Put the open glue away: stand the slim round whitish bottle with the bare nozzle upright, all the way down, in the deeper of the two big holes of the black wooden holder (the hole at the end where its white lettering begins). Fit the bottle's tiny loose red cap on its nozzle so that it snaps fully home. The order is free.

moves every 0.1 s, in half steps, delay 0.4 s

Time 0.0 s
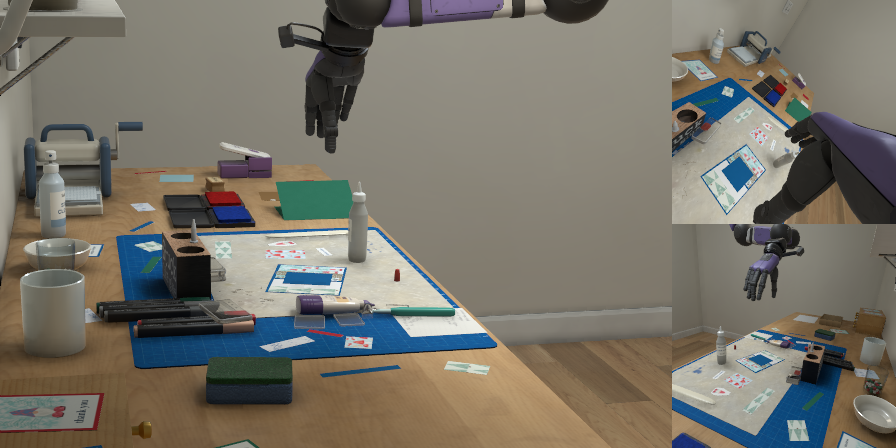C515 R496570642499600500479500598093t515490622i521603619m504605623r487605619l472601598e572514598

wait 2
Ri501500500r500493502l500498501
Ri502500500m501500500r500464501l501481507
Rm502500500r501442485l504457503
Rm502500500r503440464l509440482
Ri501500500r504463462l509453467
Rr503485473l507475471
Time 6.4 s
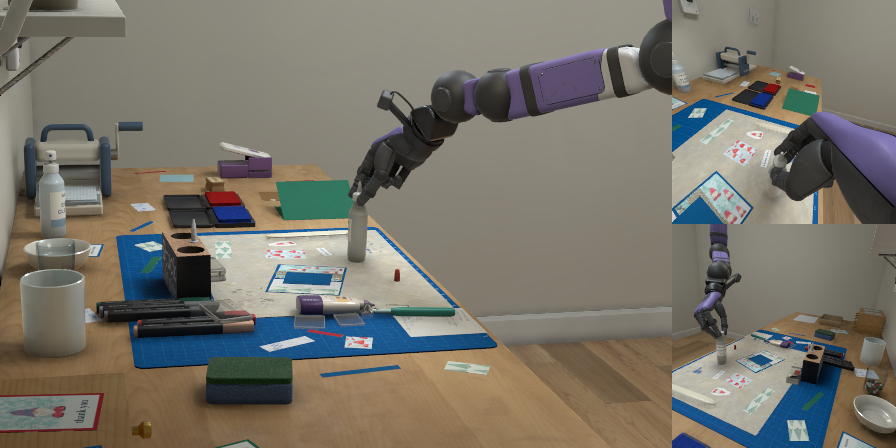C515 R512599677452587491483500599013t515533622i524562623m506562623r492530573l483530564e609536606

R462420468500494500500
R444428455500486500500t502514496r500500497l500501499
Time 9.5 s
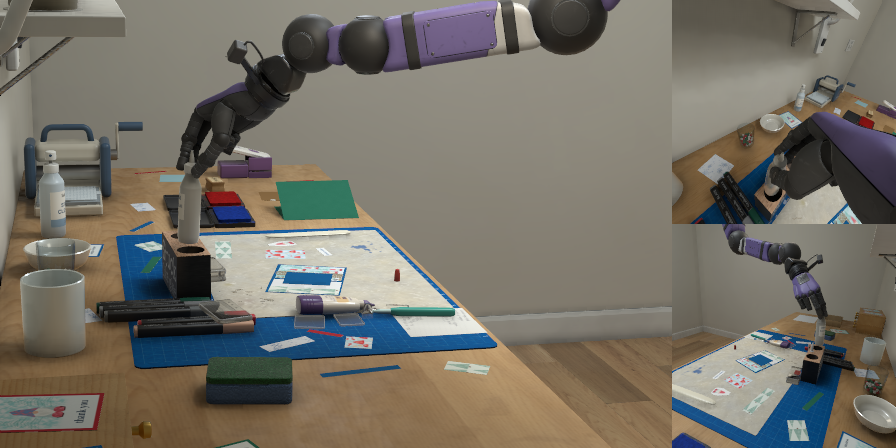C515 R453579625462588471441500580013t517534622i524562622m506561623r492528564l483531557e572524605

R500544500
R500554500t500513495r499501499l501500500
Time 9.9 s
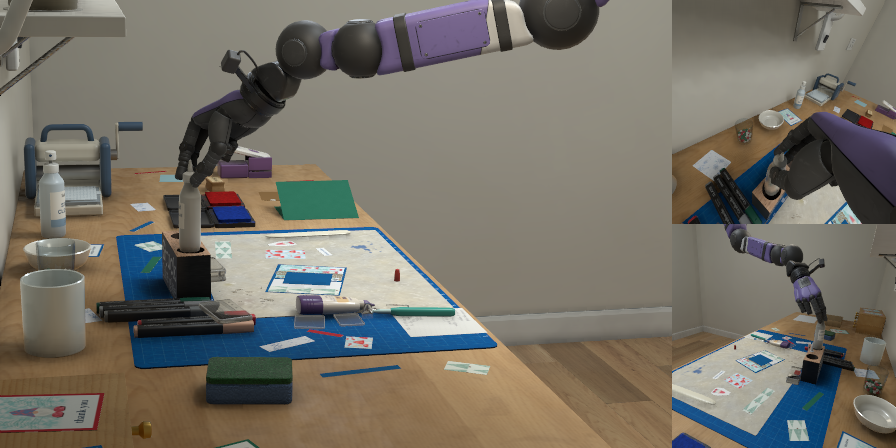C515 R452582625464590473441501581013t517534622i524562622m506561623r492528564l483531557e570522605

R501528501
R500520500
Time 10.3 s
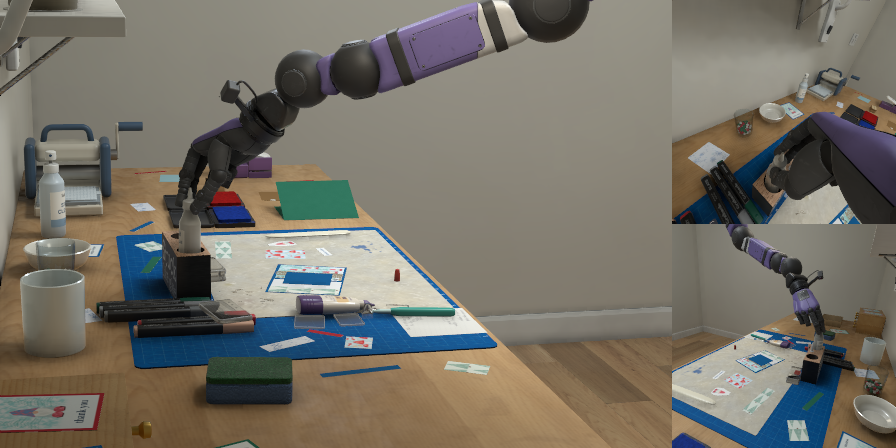C515 R452592625464590473441500580013t516534622i524562622m506561623r492529564l483531557e567520605

hold
hold
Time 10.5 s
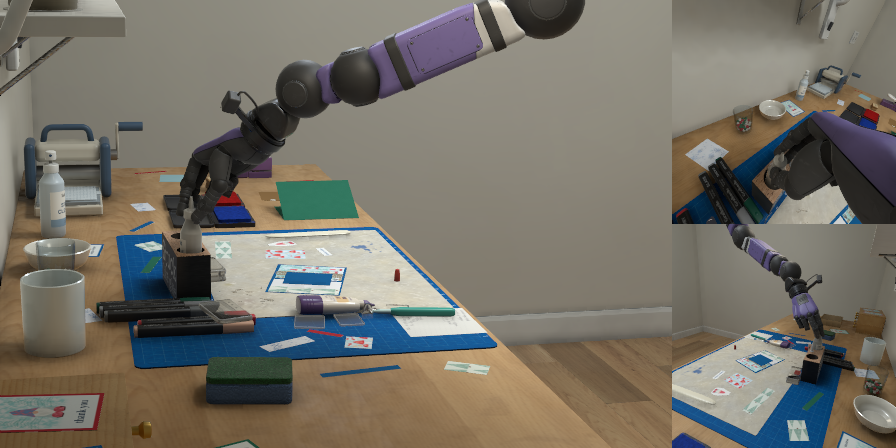C515 R452595625464590473441500581013t516534622i524562622m506561623r492529564l483531556e565519605

Rt500512496i499496499m499492496r500500499
Rt499500500i500508501m499487492
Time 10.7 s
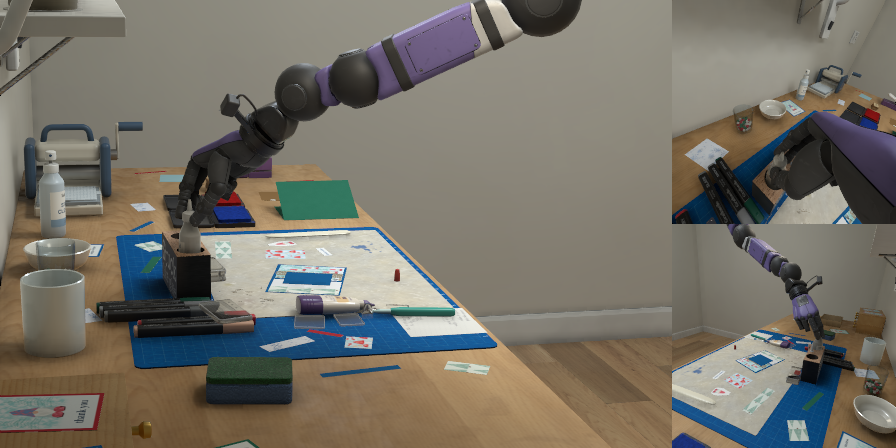C515 R452595625464590473441500581013t516534622i524561622m506561623r492529564l483531556e564518605

Rt499484503i497523501m499482483r500500503l500500502
Rt498465502i495533498m499478473r500501507l501500508
Rt499468500i493531496m500485473r499502512l500501510
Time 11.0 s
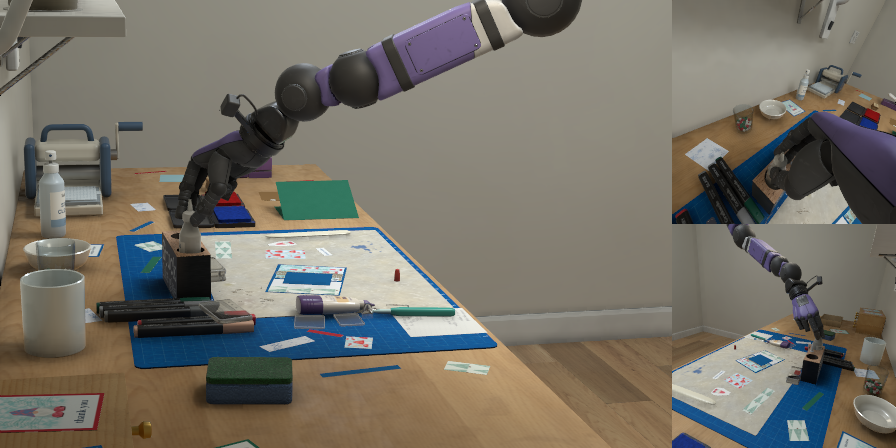C515 R452595625464590473441500581013t516534622i524562622m506561623r492529564l483531556e564518605

Rt500476498i495520495m501492481
Rt500488498i496510497r499502506l500500503
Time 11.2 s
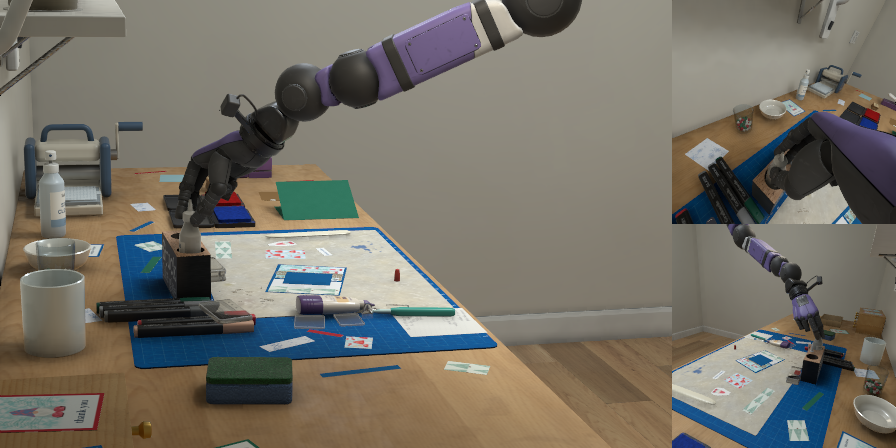C515 R452596625464590473441500581014t517533622i524563623m506560622r492529564l483531556e564518605

Rt500492498m501498495r500501503l500500502
Rl500501505
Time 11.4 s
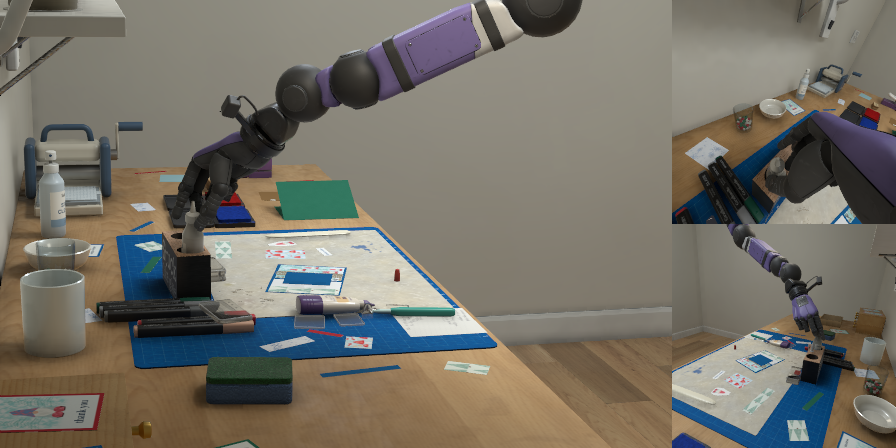C515 R452596625465590473441501581032t515517625i522583623m505544607r492529567l483531559e564518605

R504494504t500504499i500494502
R516478512t500511500i500489503
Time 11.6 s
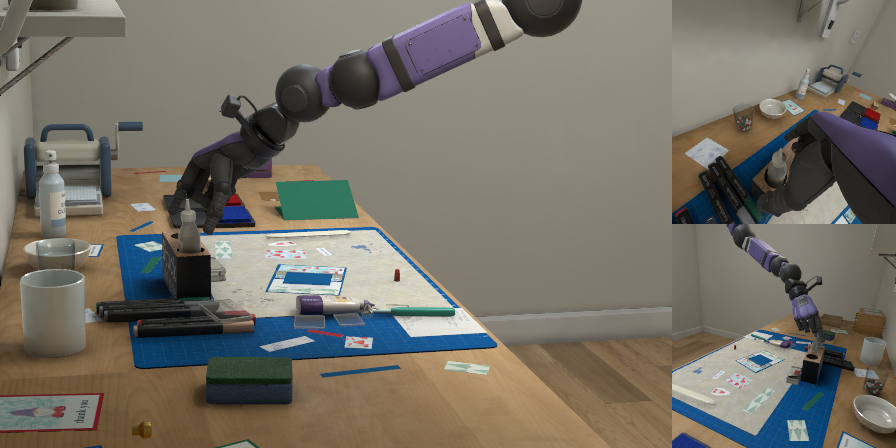C515 R452596625464590473441500581057t515498624i518600620m505539592r491530575l483532566e564518605

R535466524t500511500i500489503l500500501
R560456532500502500500t499511500i499490502
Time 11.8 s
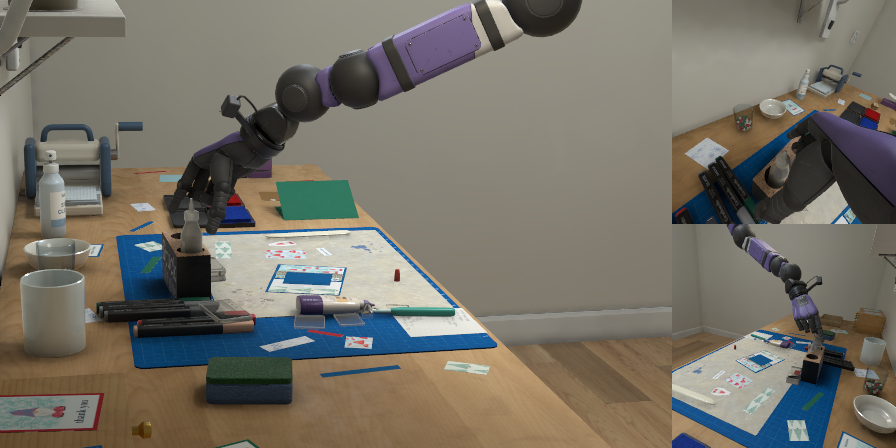C515 R452596625464590473441500581063t515492623i516603619m506537588r491531577l483532566e564518605

R581464538500506500500t499511500i499490502
R600484536500512500500t500510500i500489501
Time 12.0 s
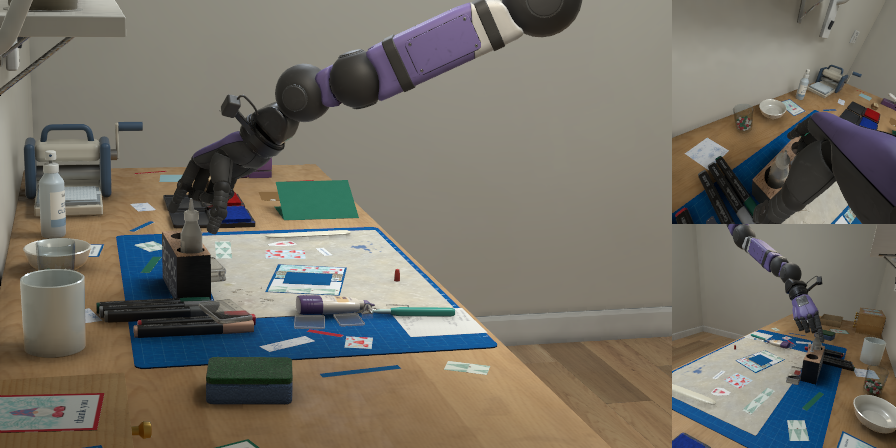C515 R452595625464590473441500581063t515492622i516602619m506537587r491531578l482532570e565519605

R608504533499516501500t500508500i500488501
R612514531499516501500t500506500i500488500
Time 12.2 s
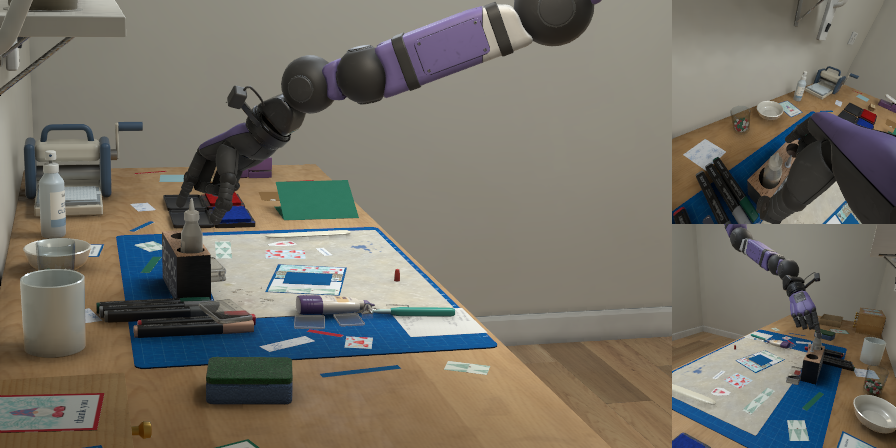C515 R455592627464590473441500581050t515500622i516594621m506537587r491531579l482532570e570522606

R614518532499516501500t500505500i500490500
R611520533499518501500t500505500
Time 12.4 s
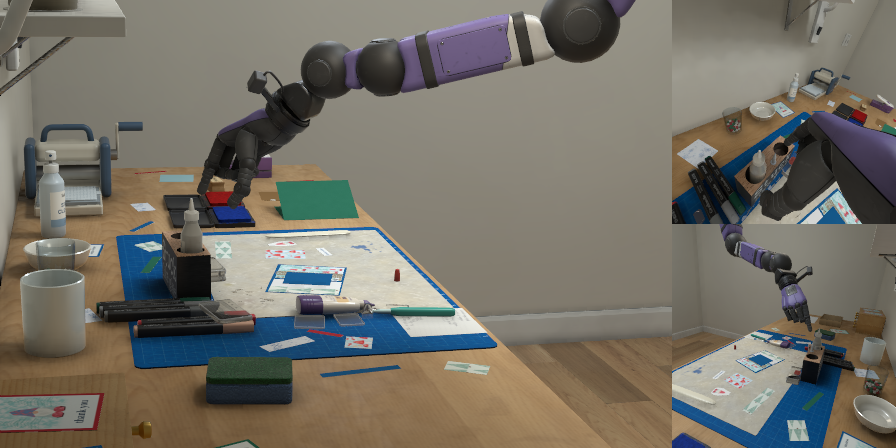C515 R463588631464590474442500582041t515506622i515588622m506537587r491531579l482532570e579527606

R611526530499518501500t500507500i500494500
R608532530501518501500t500508500
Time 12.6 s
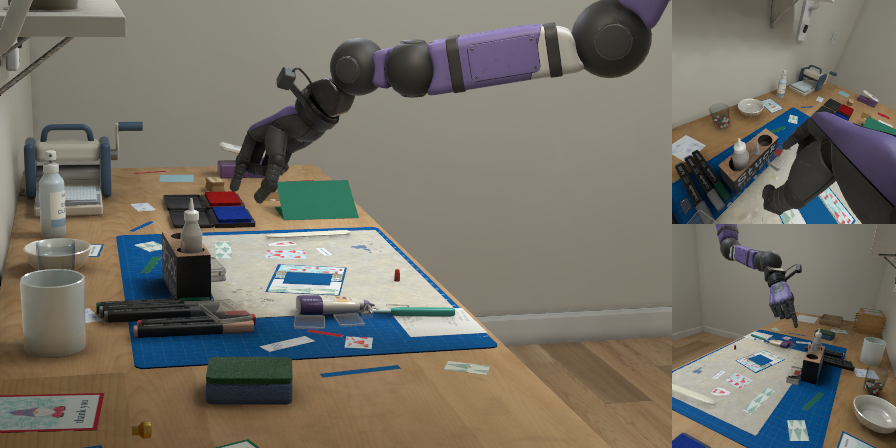C515 R473588635462589476446500584032t515512622i515580623m506537587r491531579l482532570e590532605

R605542530501516501500t500508500
R599550527499514501500t500502499i500496499r500500499
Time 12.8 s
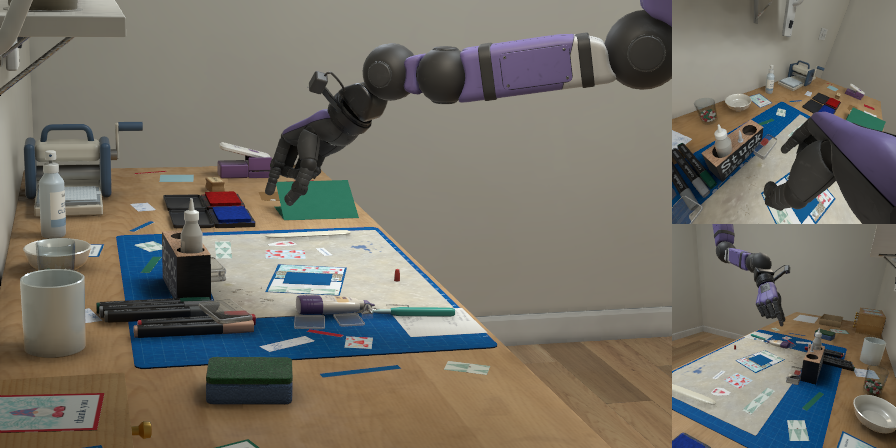C515 R484589638461589478451500587025t515515622i515573623m506537587r491531579l482532570e600534604

R595558526499510501500t501506498i501492499m500499497r500499497l500500499
R586562524500508500500t500501500i499500500m500499500r500500499l500500501
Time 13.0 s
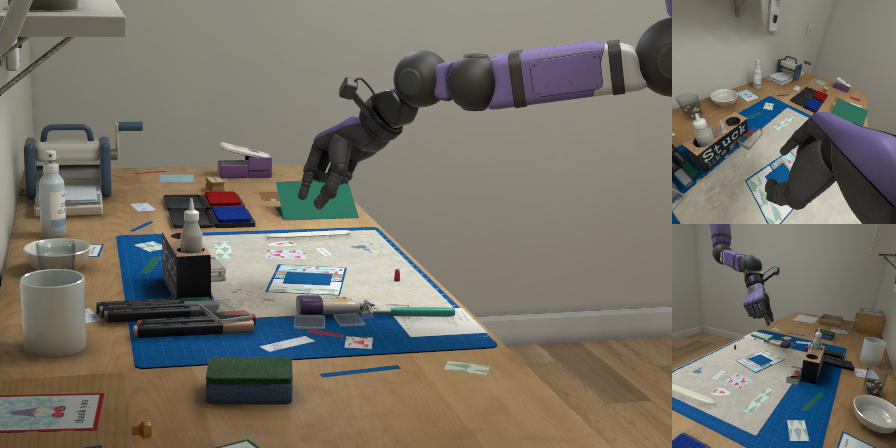C515 R495592641459589480457501590020t515519622i515570623m506537587r491531579l482532570e609536602

R576564520500508500500t500506499i500497500m500499499r500500498l501500500
R560556517500508500500t500501501i500504501m500501501r500501500l500500501
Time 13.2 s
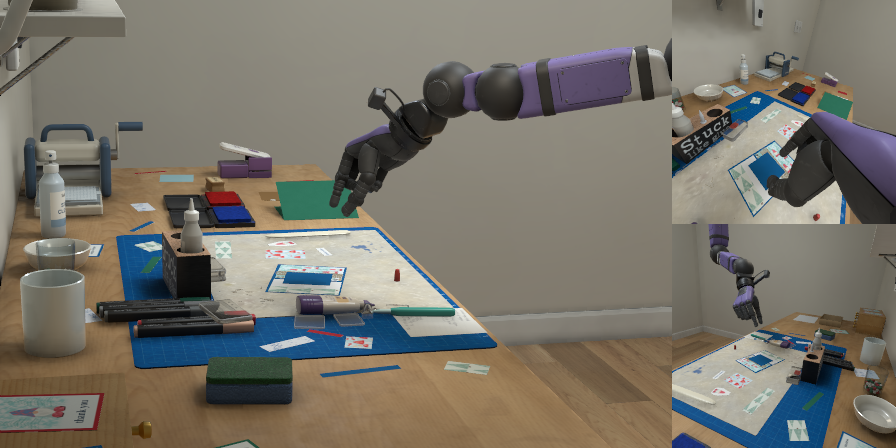C515 R506596644457589483462500592013t515524622i515568623m506537587r491531579l482532570e617537600

R546544512501506501500i500503500m500501501r499500500
R529530510r500499500
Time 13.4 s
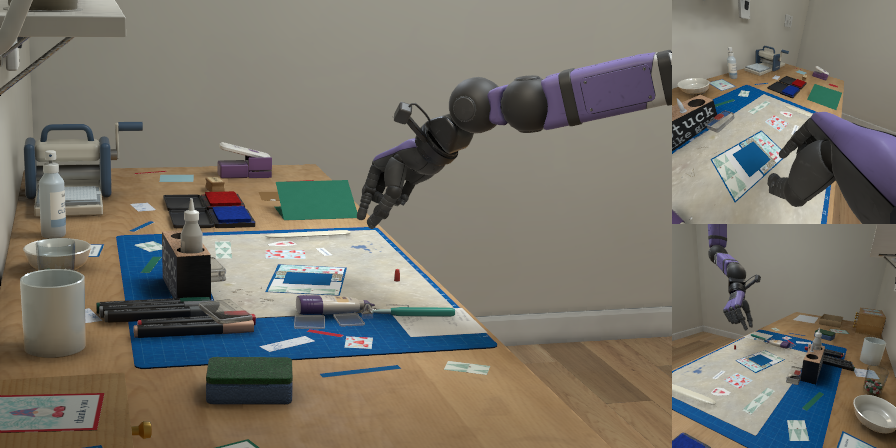C515 R516601647456588483466500594010t515526622i516564622m506536586r491531578l482532570e624537598

R517520505500502500500
hold
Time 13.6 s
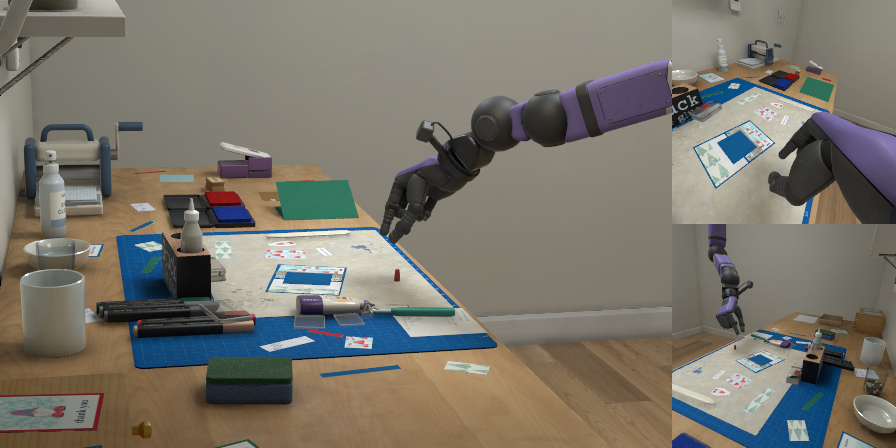C515 R523608649456588485468500595007t515528622i515564622m506536586r491531578l482532570e627536596

R503502500
R500500500
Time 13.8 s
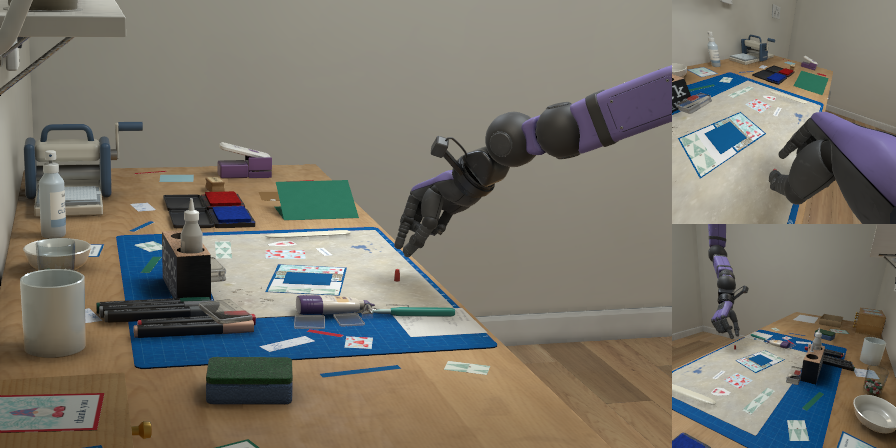C515 R528612651455588486470500595007t515529622i516565623m506536586r491532578l482532570e629536595

hold
hold
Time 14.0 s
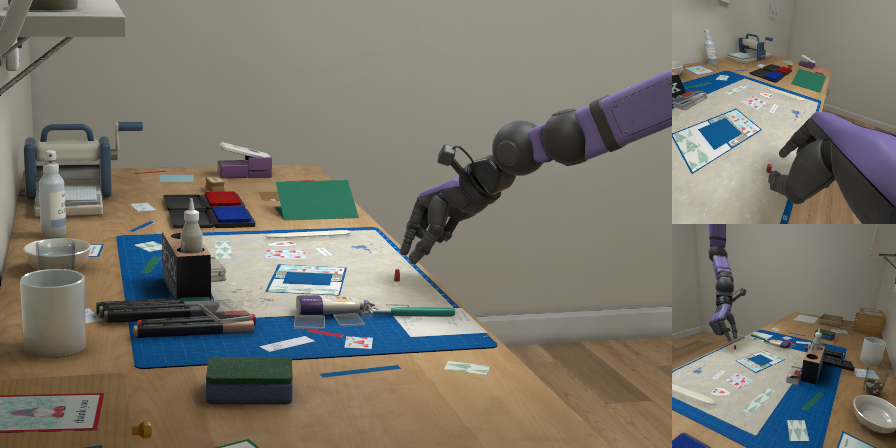C515 R530614652455588486471500596008t515528622i515567623m506537587r491531578l482532570e629536594

hold
R490512499
R483522498500502500500
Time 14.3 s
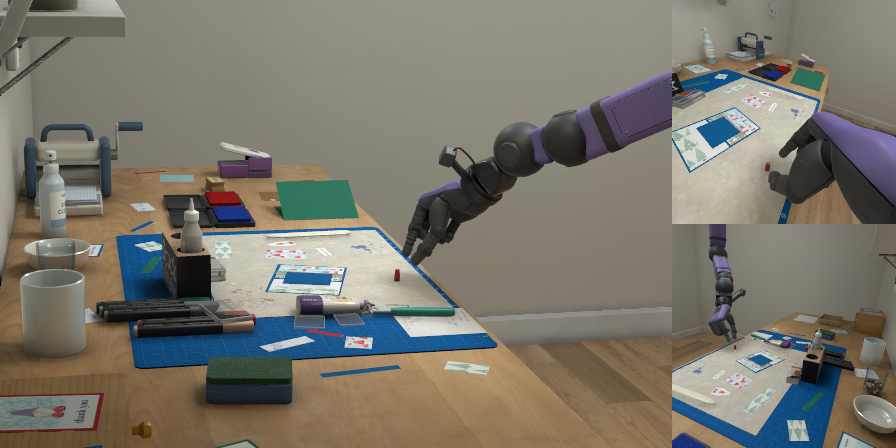C515 R531615652455588486471500596009t515528622i515567623m506537587r491531578l482532570e629536594

R479526497
R484524497t500505500i500495500
R489520498t500506500
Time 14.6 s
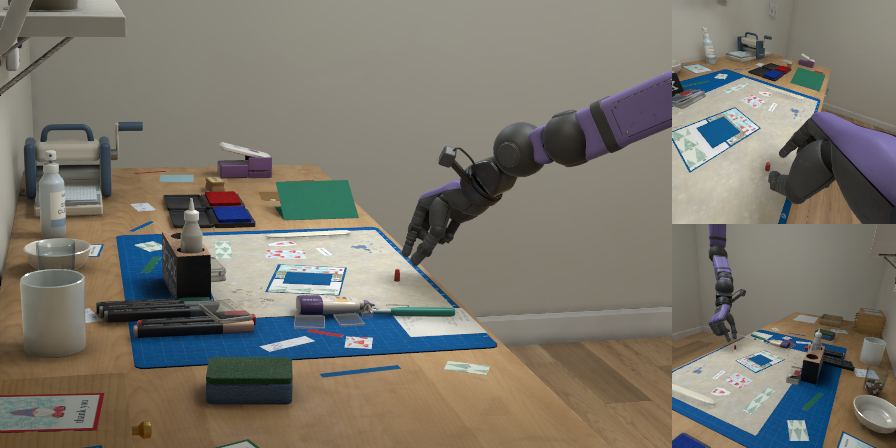C515 R531615652455588486471500596009t515528622i515567623m506537587r491531578l482532570e629536594

R490516499t500506499i501495499
R496510499t500505500i501495499
